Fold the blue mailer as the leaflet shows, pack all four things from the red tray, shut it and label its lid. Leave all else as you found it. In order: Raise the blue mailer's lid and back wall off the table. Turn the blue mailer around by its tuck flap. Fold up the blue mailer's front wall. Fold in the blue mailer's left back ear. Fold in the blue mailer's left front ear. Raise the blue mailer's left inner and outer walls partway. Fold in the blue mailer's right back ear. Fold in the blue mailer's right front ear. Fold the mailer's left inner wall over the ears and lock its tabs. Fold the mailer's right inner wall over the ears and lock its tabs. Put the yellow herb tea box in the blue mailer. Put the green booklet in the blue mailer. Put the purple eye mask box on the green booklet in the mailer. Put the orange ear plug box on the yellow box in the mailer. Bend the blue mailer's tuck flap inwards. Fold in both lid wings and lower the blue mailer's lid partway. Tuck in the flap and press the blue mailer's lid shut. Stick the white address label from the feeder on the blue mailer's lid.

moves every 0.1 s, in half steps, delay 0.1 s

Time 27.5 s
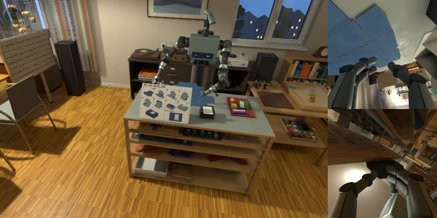C533 R527748756575493434560550563020t500481646i512518647m488518647e516688829 L598716650429566524449475418023t500521645i512480646m488480646e658684712

R514504477500498500500 L468552553522502522500
R508502488 L484528529511500512500
hold
hold
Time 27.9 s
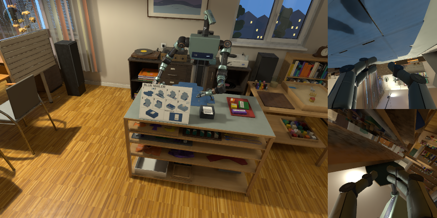C533 R529749751576493435559550564020t500481646i512518647m488518647e517691826 L592724659422553532451479415023t500521645i512480646m488480646e657688717

L504498501500500500500
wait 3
R499498502
hold
hold
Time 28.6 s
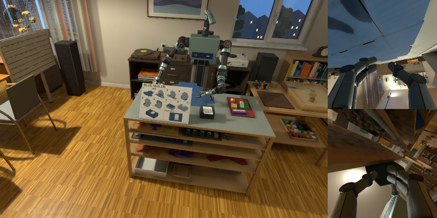C533 R529749752576493435559550564020t500481646i512518647m488518647e517691826 L593724659422553532451480415023t500521645i512480646m488480646e658688717

hold
R548498495490498497500 L501514503
R596496489484494493500 L503530503
R614496485480492491500 L503534503
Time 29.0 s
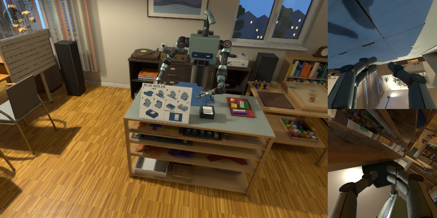C533 R538749750577487437559552562020t500481646i512518647m488518647e523694826 L593727659422553532451480415023t500521645i512480646m488480646e658688717

R612498484480494491500 L504530501
R613500482478494489500 L501524503
R609500483480494489500 L502516501
R611498483480494491500 L502510501
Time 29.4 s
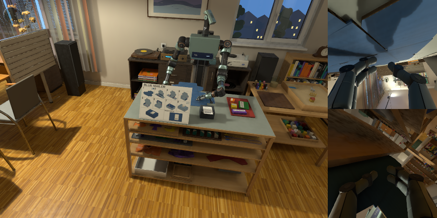C533 R560748747578473443561556556020t500481646i512518647m488518647e534699823 L593732659422553532451479415023t500521645i512480646m488480646e658687716

R608498485480494491500 L502512501
R607496482482494490500 Li500500501
R599494482485494489500
R580488486486496491500
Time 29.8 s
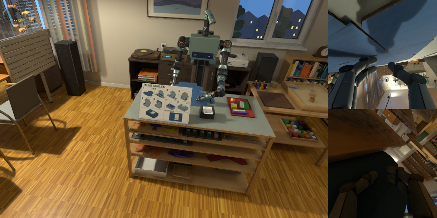C533 R585747744577458452564559550020t500481646i512518647m488518647e554706814 L593732659421552533451480415023t500521646i512480646m488480646e657686715

R563484489489498494500
R533490494 Li500500502
hold
R498498499500498500500 Li500499502
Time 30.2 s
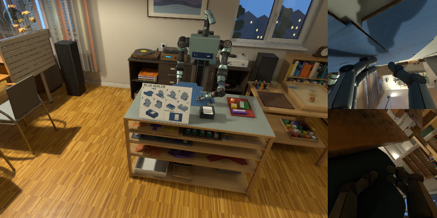C533 R594745742576453455565559548020t500481646i512518647m488518647e559706812 L593732659421552533451480415023t500521646i512480646m488480646e657686715

hold
hold
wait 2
R499500497
R497502497
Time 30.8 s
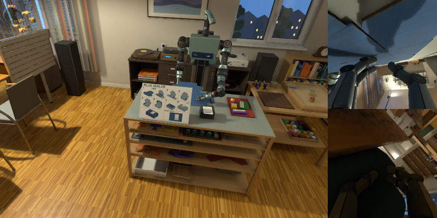C533 R594745742576453455564559548020t500481646i512518647m488518647e559706811 L593732659421553533451480415023t500521646i512480647m488480646e658686715

hold
hold
hold
R507466498 Li500498501
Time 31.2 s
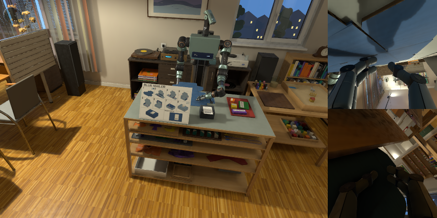C533 R594745742576453455564559548020t500481646i512518647m488518647e559707811 L593732659421553533451480415023t500521646i512480647m488480646e658686715

R511432497
R510410489500502500500
R507406479
R507418471500504500500
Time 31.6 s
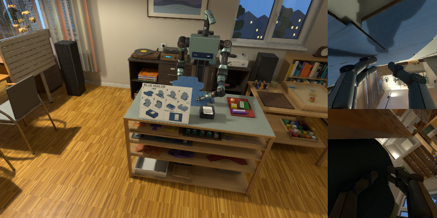C533 R595731740576454455564559548019t500481645i512518647m488518647e562703821 L593732659421553533451480415023t500521646i512480646m488480646e658686715

R506434468502504501500
R505444466501504503500
R505446466501504503500
R504450461503504505500t500498501
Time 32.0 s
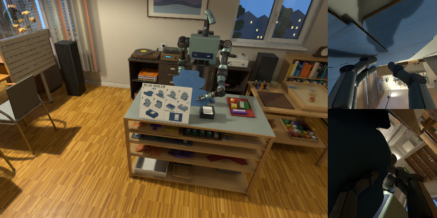C533 R597717734576456452565560547019t500482645i512518647m488518647e565701827 L593732659421553533451480415023t500521646i512480646m488480646e658686715

R502452454506506508500
R502454450508508509500t500497501
R502458450506508508500
R500466448507508511500
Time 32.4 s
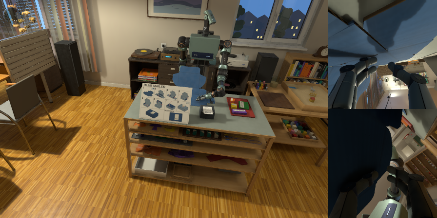C533 R597706723576463446563562546019t500482645i512518647m488518647e569700826 L593732659421553533451480415023t500521646i512481646m488480646e658686715

R498474442509508511500t500497501 Li500497501
R497478438509508511500
R496486440509508511500
R495500439511510512500 Li500496502
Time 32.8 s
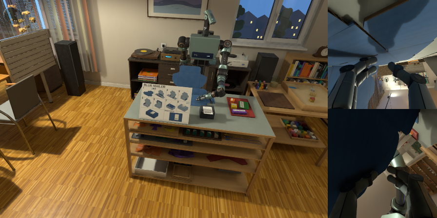C533 R597702712575471441561564546020t500481646i512518647m488518647e571702823 L593732659421553533451480415023t500521646i512481646m488480646e658686715

R494516441511510512500t500498500
R493524443511508512500
R494530441512508514500
R491548438515506520500
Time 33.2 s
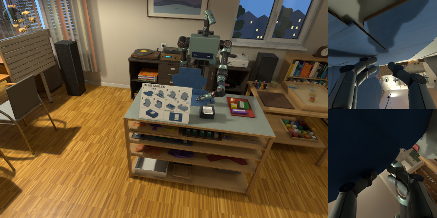C533 R595706699574483434558566548021t500480646i512518647m488518647e571704815 L593732659421553533451479415023t500521646i512480646m488480646e657686715

R486558432517502525500
R475522427517500525500 Li500496502
R470482425516502522500t500501500
R477484436514502521500
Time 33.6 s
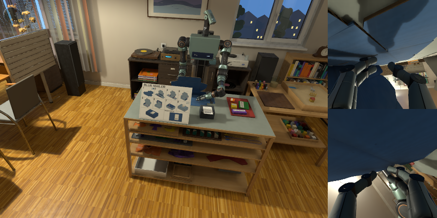C533 R592713684574503433547569555023t500479646i512519647m488518647e567707803 L593732659421553533451480415023t500521646i512480646m488480646e657686715

R490508455512500516500t500502500
R497514478508500509500i500498499 Li500496502
hold
R500500500i500498499 Li500495502
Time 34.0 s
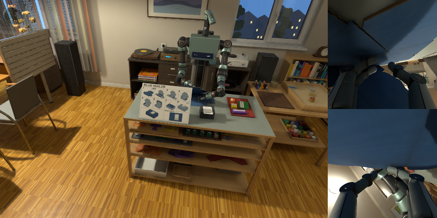C533 R589713676573515433541569559020t500481646i512519647m488518647e564708793 L593732659421553533451480415023t500521646i512480646m488480646e657686715

hold
R501500498
R499508489503500505500i500499500
R499514483506500508500 Li500495503
R498512487i500499501
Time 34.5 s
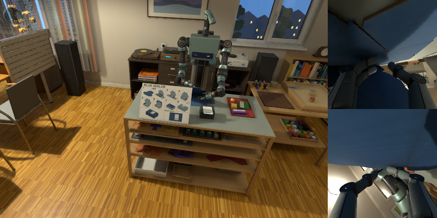C533 R590714675573516433540569560020t500481646i512518646m488518647e565708792 L593732659421553533451479415023t500521646i512480646m488480646e658686715

R498506493501500503500
Ri500500501
Li500494502
hold
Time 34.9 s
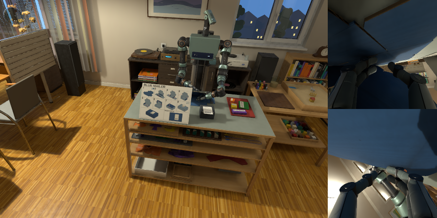C533 R589715674572519434538569562019t500481646i512517647m488518647e564708790 L593732659421553532451479415023t500521646i512481647m488480646e658686715

hold
Ri500501501
hold
hold
Li500493501
Ri500502500
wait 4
Li500494503
hold
hold
hold
Ri500502501
hold
Li500493502
hold
hold
hold
R501486521492500491500
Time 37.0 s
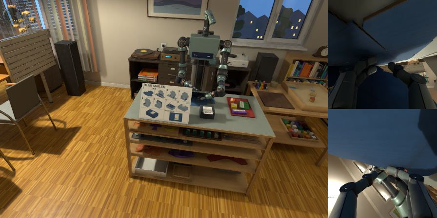C533 R589715674572519434538569562020t500481646i512518646m488518647e565708790 L593732659421553532451479415023t500521646i512480646m488480646e658686715

R505474548485502480500
R520488576481500475500i500502501
R532506590480500472500
R525494578483500475500
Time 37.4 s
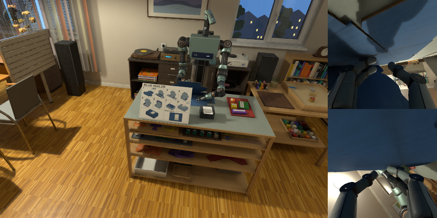C533 R591712683574505432546569556020t500481646i512519647m488518647e566708800 L593732659421553533451480415024t500521646i512479646m488480646e658686715

R515472557485498480500
R508460547487496483500i500499500 Li500494503
R507460549488494484500i500499499
R506468552490492486500
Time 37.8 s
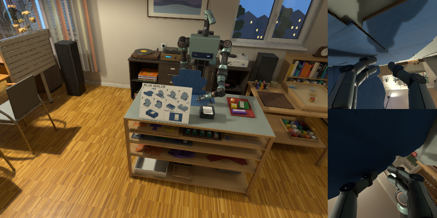C533 R595706698573484434557567548020t500481646i512519647m488518647e571704814 L593732659421553533451479415024t500521646i512480647m488480646e658686715

R506478552492492487500
R507484555492492487500
R507486555489494488500
R507498555
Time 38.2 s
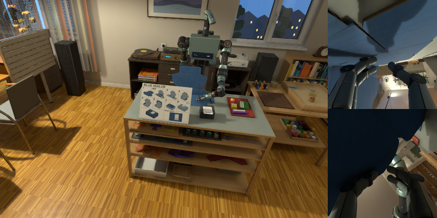C533 R597702709575475439560564547020t500481646i512518646m488518647e572702820 L593732659421553533451479415023t500521646i512480647m488480646e658686715

R507510551
R504508533500498500500 Li500493502
hold
hold
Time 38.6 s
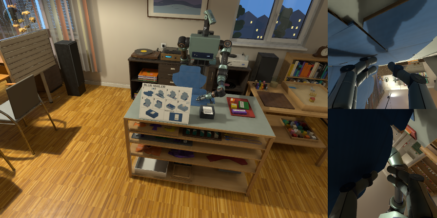C533 R598702719575471440562564546020t500481646i512518646m488518647e573699828 L593732659421553532451479415023t500521646i512480647m488480646e658686715

hold
R476518522491488516500t500496500i500504500m500504500 L501502504t500503500i500490502m500497500
R454534546484478530500t500495500i500505500m500505500 L501492504
R435540550480472536500 L499480504i500489501
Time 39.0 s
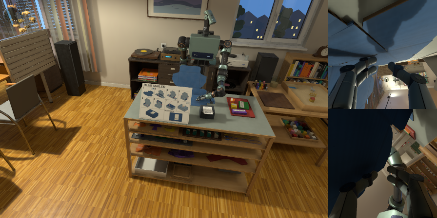C533 R595705722581475447553571547023t500479646i512520646m488520647e559700829 L593732659421553532451480415026t500522646i512478647m488479646e658687716

R429538542480472536500 L499472504
R426536533479474537500 L503472505i500503499
R422534525479474537500 L507476504i500506498
R417528517479474537500 L514484502i500507499
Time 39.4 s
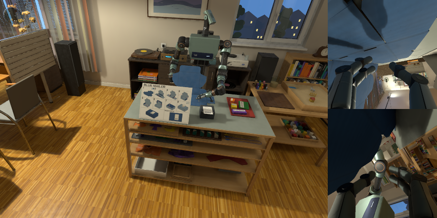C533 R579714731594492467522588542029t500476646i512523646m488523647e531697825 L593727659422553532451479415032t500524646i512471648m488477646e658688717

R412526513479474537500 L522492503i500504499
R409520508482474536500 L526496504
R408514504481474538500 L528496505
R406510499479474537500 L528498505
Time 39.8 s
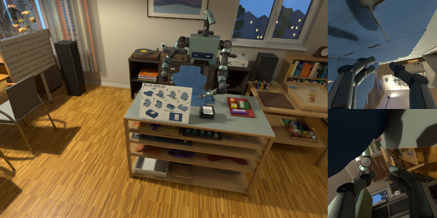C533 R562719733598512484493595532030t500476646i512523646m488523647e515692819 L597726659422553532451479415030t500524646i512476647m488477646e660690718

R407504495479474537500 L528498503
R406498491479474537500 L528496503
R411492490481474538500 L528496505
R411486488481474538500 L528496505
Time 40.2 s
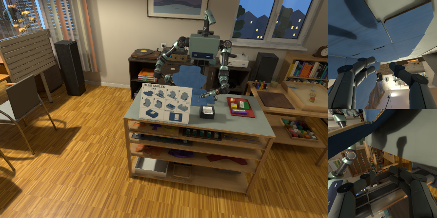C533 R541721732592538498462592513030t500476646i512523646m488523647e500684810 L602725660422553532451479415030t500524646i512477647m488477646e664691719

R415482485481474538500 L528496505
R419478484479472537500 L528496503
R423472483479472537500 L528498503
R430470482481474538500 L526498504
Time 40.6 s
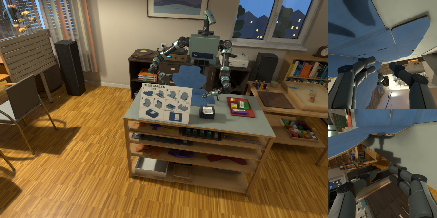C533 R521718729577563508438578490030t500476646i512523646m488523647e493677802 L608725660422553532451480415030t500524646i512477647m488477646e668692720

R437468481481476538500 L528496505
R443466481481474538500 L528496505
R449466481479474537500 L528496505
R460470481479474537500 L528498503
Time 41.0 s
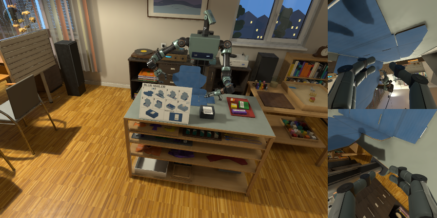C533 R506712724554583510423554466030t500476646i512523646m488523647e488671796 L614724661422553532451479415030t500524646i512477647m488477646e672693721

R466472481481474538500 L528496503
R477476480481474538500 L528496505
R488482479481474540500 L528498505502500501500
R500490479479474537500 L528498505
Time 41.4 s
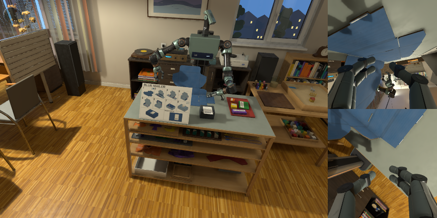C533 R497707719524597504421522442030t500476646i512523646m488523647e487670793 L620724662422553532451480415030t500524646i512477647m488477646e677693722

R511500480479474537500 L528496503
R523514480481474540500 L528496505
R531522481482476536500 L526496504
R522514490489486522500 L516498501
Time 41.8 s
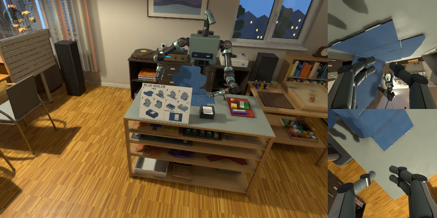C533 R499708713496600491433491427030t500476646i512523646m488523647e495680792 L626724662422553533451480415030t500524646i512477647m488477646e681693722

hold
L499498502
hold
hold
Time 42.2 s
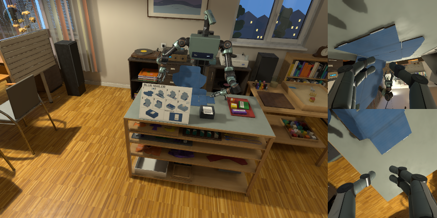C533 R501709712490599488437484424030t500476646i512523646m488523647e497682793 L627724662422553533451480415030t500524646i512477647m488477646e681693722

hold
R503496503
R503496505
hold
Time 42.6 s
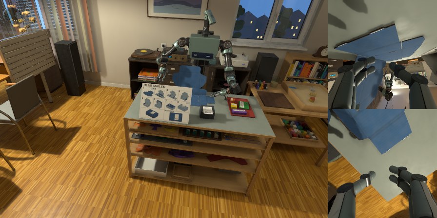C533 R501709713490599488436484424030t500476646i512523646m488523647e497682793 L627724662422553533451480415030t500524646i512477647m488477646e681693722

hold
hold
R501496503 L501496503
R501490503e504496495 L501490503e500492500
R501480503e506486496 L501480503e499480497
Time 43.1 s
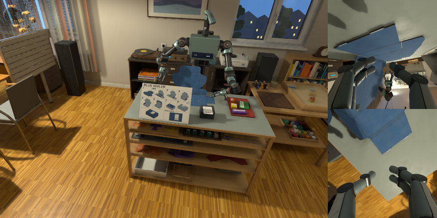C533 R501709713490599488436484424030t500476646i512523646m488523647e496682793 L627723662421553533451480415030t500524646i512477647m488477646e681693722

R501470503e505476497 L502470501e499468497
R501460503e503466497 L501460503e499462497
R501452503e502462494 L501454503e501460498
R501446503e498458493 L501446503e501458498
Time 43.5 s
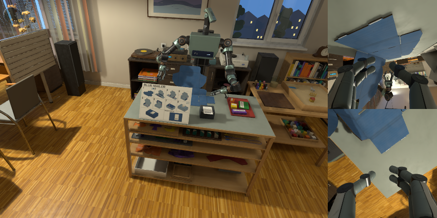C533 R501703713490599488436484424030t500476646i512523646m488523647e496676793 L627718662421553533451480415030t500524646i512477647m488477646e681688722

R501452503e499460496 L502452501e501458498
R501458503e503464497 L502458501e499458497
R501458503e503462497 L501458503e499458497
R501460503e505462497 L501460503e498458499
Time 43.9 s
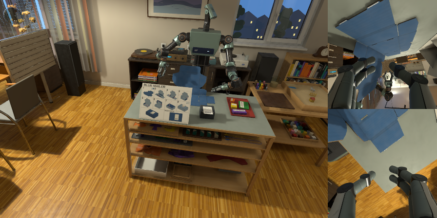C533 R501693713490599488436484424030t500476646i512523646m488523647e496667792 L627708662421553533451480415030t500524646i512477647m488477646e682679722

R501460503e503464497 L501460503e498458499
R501456503e503462497 L501456503e499458497
R501456503e503462497 L501456503e499458497
R501460503e503464497 L501462503e499458497
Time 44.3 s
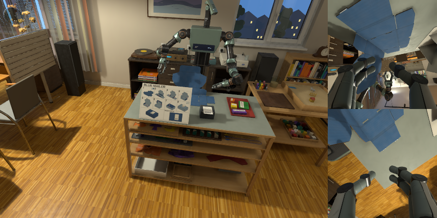C533 R501683713490599488436484424030t500476646i512523646m488523647e496656792 L627697662421553533451480415030t500524646i512477647m488477646e682668722

R501458503e503462497 L502458501e499458497
R501460503e503464497 L501460503e499458497
R499458502e503462497 L501458503e499458497
R499458502e503462497 L501458503e499458497
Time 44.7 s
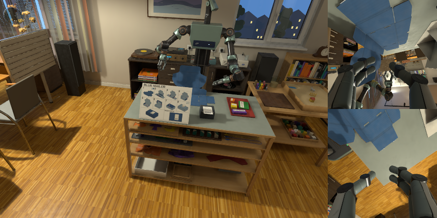C533 R501676713490599488436484424030t500476646i512523646m488523647e496649792 L627690662422553533451480415030t500524646i512477647m488477646e682661722

R501456503e503460497 L501456503e499456497
R501454503e503460497 L501454503e499456497
R501456503e503462497 L501456503e499458497
R501458503e503462497 L502458501e499458497
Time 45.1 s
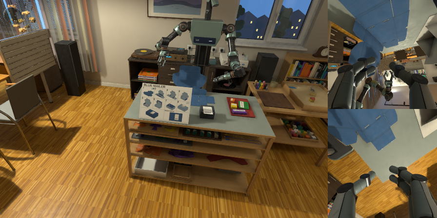C533 R501665713490599488436484424030t500476646i512523646m488523647e496638792 L627680662422553533451480415030t500524646i512477647m488477646e682650723

R501458503e503464497 L502460501e499458497
R501458503e503462497 L502458501e499458497
R501460503e505464497 L501462503e498458499
R501468504e508468501 L501468503e496458499
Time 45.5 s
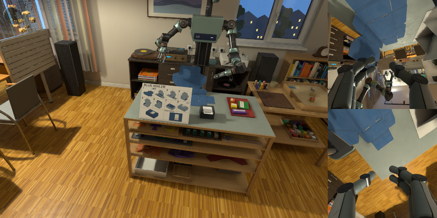C533 R501657713490599488436484424030t500476646i512523646m488523647e496629792 L627671662421553533451480415030t500524646i512477647m488477646e682641722

R501478504e508476501 L501478503e496468499
R501488503e506490500 L501488503e498482499
R501496503
hold
